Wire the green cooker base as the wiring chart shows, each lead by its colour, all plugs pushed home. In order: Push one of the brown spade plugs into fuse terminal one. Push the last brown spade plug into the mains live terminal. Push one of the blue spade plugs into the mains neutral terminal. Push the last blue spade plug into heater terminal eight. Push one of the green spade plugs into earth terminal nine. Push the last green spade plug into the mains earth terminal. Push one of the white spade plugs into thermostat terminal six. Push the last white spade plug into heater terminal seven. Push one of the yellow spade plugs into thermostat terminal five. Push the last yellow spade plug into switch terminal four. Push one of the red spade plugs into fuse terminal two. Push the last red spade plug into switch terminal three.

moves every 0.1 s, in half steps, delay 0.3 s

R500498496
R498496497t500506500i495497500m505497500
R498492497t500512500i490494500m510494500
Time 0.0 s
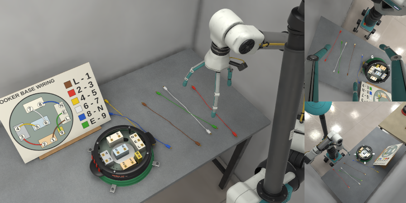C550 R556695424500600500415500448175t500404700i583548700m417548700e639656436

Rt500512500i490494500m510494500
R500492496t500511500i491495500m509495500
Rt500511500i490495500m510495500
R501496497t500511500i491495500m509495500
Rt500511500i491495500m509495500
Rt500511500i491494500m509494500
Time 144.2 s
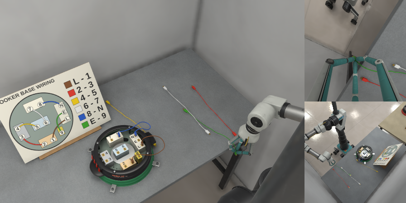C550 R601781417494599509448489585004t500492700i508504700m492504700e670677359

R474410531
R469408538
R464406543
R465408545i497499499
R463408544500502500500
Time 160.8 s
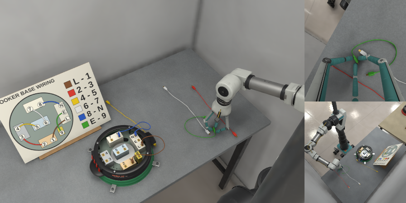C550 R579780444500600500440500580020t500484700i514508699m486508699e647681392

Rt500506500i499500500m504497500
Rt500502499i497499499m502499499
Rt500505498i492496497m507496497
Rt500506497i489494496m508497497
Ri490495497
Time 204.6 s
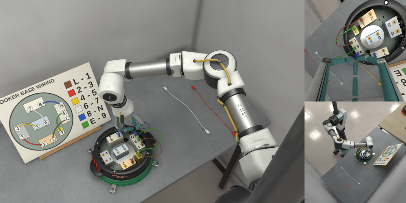C550 R486748423523596514413513547014t500485699i511507698m489506698e556655412

hold
hold
Rt500502500i498499500m503499500
R500498496t500504500i497498500m505497500
Rt500504500i497498500
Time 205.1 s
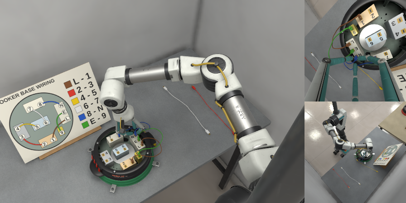C550 R486754423523596514413513547019t500484699i514508699m486508700e555659413

Rt500504500i497498500m504497500
Rt500504500i497498500
Rt500501500m503498499
Rt500505499i494496498m508496497
Rt500500501i499500500m501499500
Rt500504499i496498498m505497498
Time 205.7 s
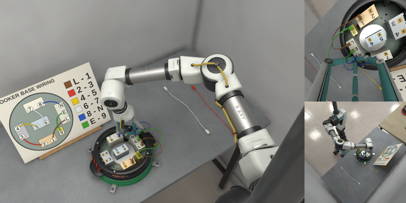C550 R486754422523596514413513547008t500489699i510506699m492505700e555659413

Ri497499499
Ri497498499
Rt500503499
hold
hold
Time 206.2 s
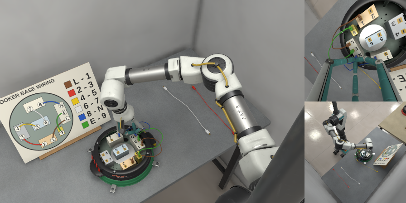C550 R486754422523596514413513547000t500492699i505503698m495503699e555659413

R499504498
R499508498
R499510498
R501512497
R501514497m505497499
R501516497t500504499i498499500
R501516497i497498499m506496498
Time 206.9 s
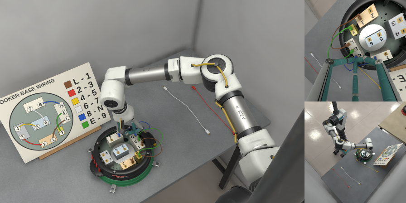C550 R486755423522596515413513547000t500492699i504503698m495503699e555660413

R501516497t500505499m507496498
R501512497
R501514497
hold
R503516496
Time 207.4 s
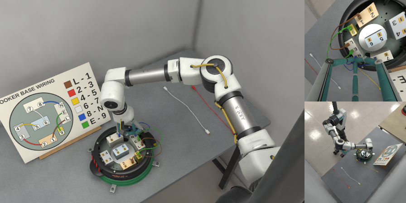C550 R486756423522596515413513547001t500492699i504502697m494504699e555660413

hold
R503514496
R501512497
R501508497
hold
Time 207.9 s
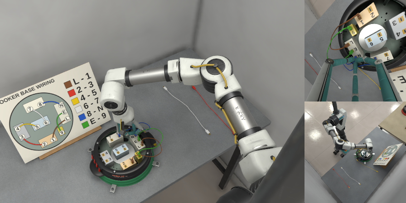C550 R486756423522596515413513547001t500491699i504502697m494504699e554661413

hold
R501504497
R501500497
Rt500503498i501500500m504498498
Rt500497499i506503501m497501499
Rt500493500i509505502m493504500
Rt500493501i509505502m492504501
Ri505503501
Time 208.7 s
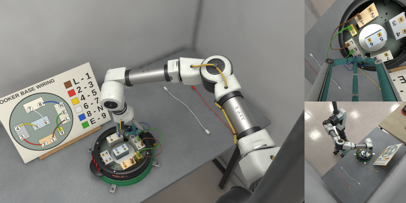C550 R486756423523596515413513547001t500491699i504502697m494504699e555660413

R500496496t500499500
R500486496
R501474497
R501454497
R502438499t500502500i498499500m503499500
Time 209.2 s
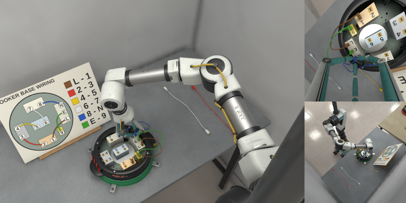C550 R486756423523596514413513547019t500484700i514508699m486508700e555661413

R510430501497502499500t500504500i496498500m505498500
R524436507495508498500t500504500i496498500m505497500e531470501
R554456518492516498500t500503499i495497498m505497498
R582476528486524496500t500515495i481489492m518489492
R607494536484530495500t500503499i496498498m505497498
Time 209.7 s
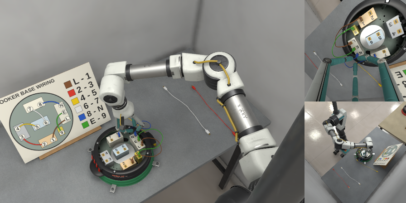C550 R486748423522596514413513547015t500486699i512507699m488507700e557656413

R619502541481534495500t500509497i488494495m513493495
R627504543479536496500t500496502i504503502m496503502
R627506543479536496500t500497502e601520508
R624514541479534496500i504503502
R618528539481532495500
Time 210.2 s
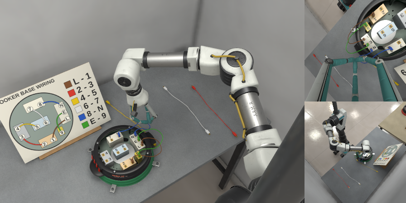C550 R503743428526597501422520559000t500493698i505502697m496502697e571655415

R609552535484530495500
R601574533484528495500
R595588531485528497500
R595592531485526497500
R601584533485528497500
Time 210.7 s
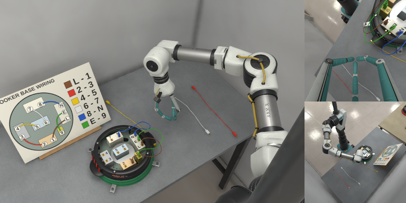C550 R528747435526595481439531573007t500490700i509505699m492505699e591661416

R606574534484528495500e537550496
R612562536484530495500e535540492
R609550535484530495500e527542494
R589536528487524498500e520536495
R565526518492518498500
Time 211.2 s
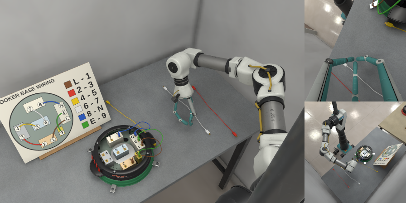C550 R549765442522591465455542579007t500490700i509505699m492505699e601672416

R537512509
R515502503499504498500
hold
hold
hold
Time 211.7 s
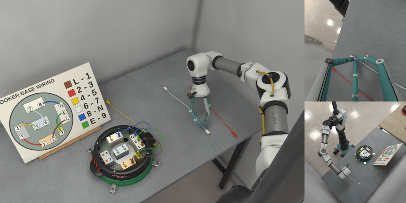C550 R566773447517587453469550581007t500490700i509505699m492505699e606678415

R502512492
R505524488500498500500
R506532485
R505528488
R504520491
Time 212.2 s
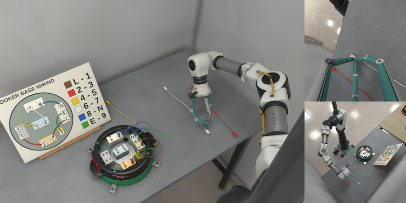C550 R567773447518587453470550581007t500490700i509505699m492505699e606679415

R502512492
R507506487
R510500481
R514500476502512499500m499501501
R513500474500526500500i500501501
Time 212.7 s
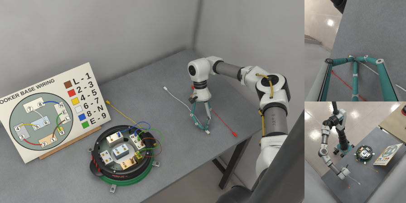C550 R568779445518586453469550581007t500490700i509505699m492505699e607681414

R511500475500538500500
R511500471500542500500i501501501m498501501
R510500448500540500500m498502501
R510500419500534500500i502502501e575492470
R508500395i502502502
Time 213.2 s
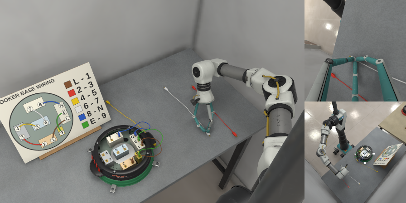C550 R569779442513587452478550584006t500490700i508504699m492504699e613681412

R506500384m497502502
R504500404498492501500
R502500430497476499500
R501502456497466499500i502502501m498502501
R499502469499462498500i502502501
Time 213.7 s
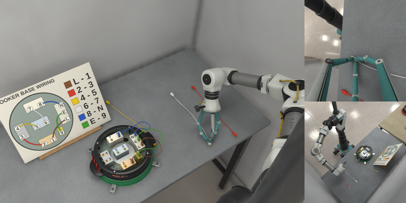C550 R570779427503587451495549587006t500490700i508504699m492505699e628679406

R501502474499462498500
R502502476500462500500i503503501m498503501
R503502477500462500500
R505502476500460500500
R505502476499464498500
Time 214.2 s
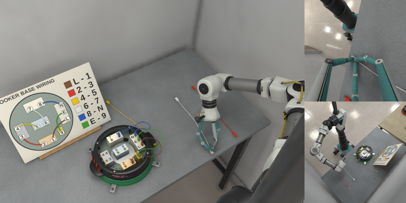C550 R571779417513587452478550584007t500490700i508504700m491505699e629679405

R508502477499470498500
R511502478499480498500i503502501
R514502476
R516502475
R516502475e517496490
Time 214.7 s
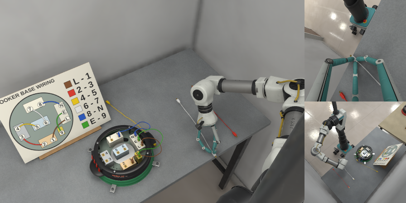C550 R572779414525587457457550575008t500490700i509505699m491505699e626678407

R515504473502500503500e524494486
R517506472507500505500
R519510469515500510500
R521512468523500512500i502502502
R521518468529500518500
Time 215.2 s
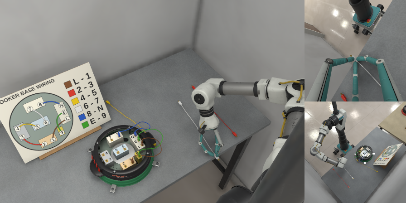C550 R575779410526587458453549574008t500490700i509505699m491505699e629677405

R517518472532500521500i500502501m499502501
R515520473535500522500
R511522475536500523500i499501500
R511522478536500523500m501500500
R510522481536500523500i499500499m501499499
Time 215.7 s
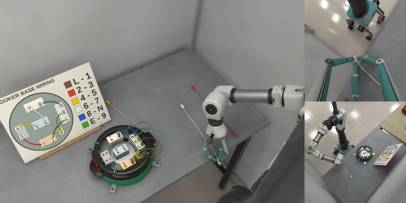C550 R579782405518595473449532580010t500490700i511506701m490506700e642677396

R507522484536500523500i499499499
R504522486533500523500i499499499m501499499
R499512494523500517500
R497500499
hold
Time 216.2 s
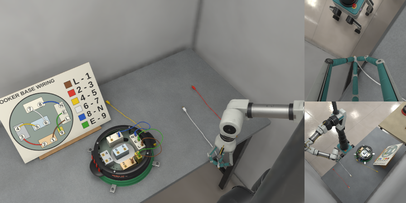C550 R580788403502600498446502584009t500490700i510506700m490506700e656679382

R497496502
hold
Rt500502500i498498500m502499500
Rt500504498i495497498m504497498
Rt500501500i498499500m501499500
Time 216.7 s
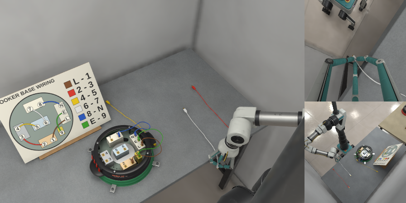C550 R579789404494599508447490584008t500490700i509506700m491505699e661679376

Rt500503499i496498499m503498499
Rt500505499i494497498m506497498
hold
Rm507497498
Ri494497498
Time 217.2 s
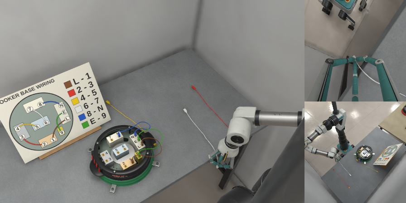C550 R579789404494599508447490584004t500492699i507504699m492504699e661679376

Rm506497498
R500492496t500503499i495497498m505498498
R500482496t500502500i496498499m504498499
R500466496502500499500i497498499m503498499
R502446495t500501500m503499499
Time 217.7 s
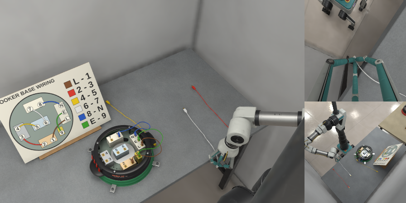C550 R579789404494599508447490584002t500494699i507504699m493504699e661679376

R501430493i497499499
R499420494500502500500m503499499
R485416497500508500500i498499499m502499499
R464418506502518499500
R440422515503528498500
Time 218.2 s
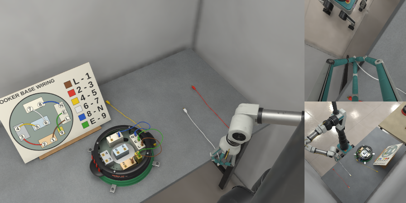C550 R580782403495599509447490584002t500493699i507504699m493504699e663679372

R419430523505540497500t500501500m502499500
R402432530505548497500e414470608
R391432534505554497500e394460617
R384430538507556496500e380452613
R382430539507558496500e370450603
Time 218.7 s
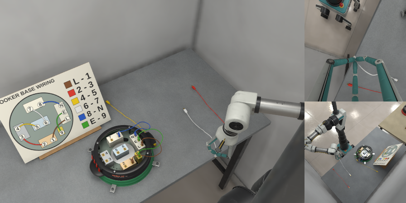C550 R572766406496599511459488590003t500493699i507504699m492504699e659677379

R380428540508558498500e368448588
R381428537508558498500e367450574
R381428537509558500500
R381428537508558498500
R380430535508558498500
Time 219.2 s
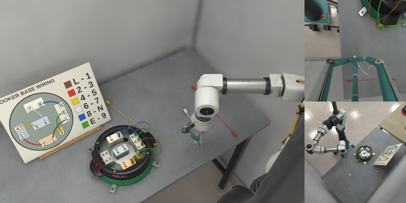C550 R549752414504599515497485599003t500493700i507504699m492504700e633667402

R378434532508558498500
R376446516508554498500
R375462494508548498500
R376480471506542499500e362484506
R374494451506540499500e357488498
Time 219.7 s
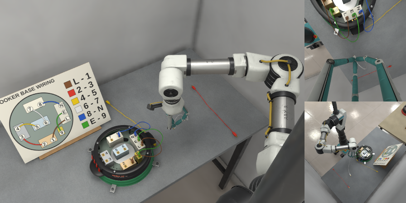C550 R525738423513598516537480591003t500493700i507504699m492504700e603658414

R376502443506536499500
R379506439506534499500
R387510442504530500500
R395514444504528500500
R414526452503524501500
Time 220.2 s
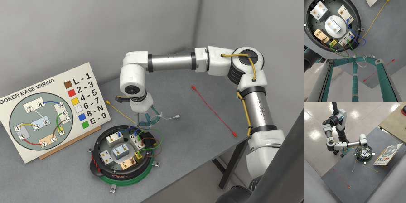C550 R500734418520597515563475574003t500493700i507504699m492504700e573654415

R436540463503516501500
R459552475
R475560484
R487556489
R491544491501500502500
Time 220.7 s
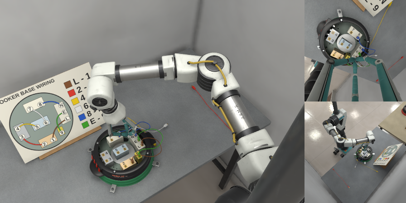C550 R479738408524596513576473559003t500493700i507504699m492504700e549657410

R494528494
hold
hold
hold
hold
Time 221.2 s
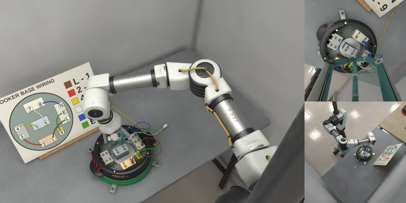C550 R476748406524596513577473558003t500493700i507504699m492504700e545662410

hold
hold
R499504498494504501500
R500512500489508501500
R500518500
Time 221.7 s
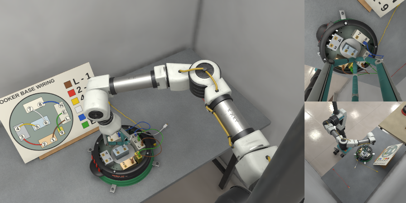C550 R476749406523596513577473558003t500493700i507504699m492504700e545663410

R499518498494504501500
R500512496
hold
hold
hold
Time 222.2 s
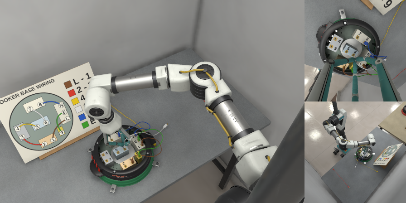C550 R476752406523597508579477557003t500493700i507504699m492504700e546666411

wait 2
R498500497
R498502497
R498504497
R501504497
R501504497503500501500
R500504496510502501500i498499500
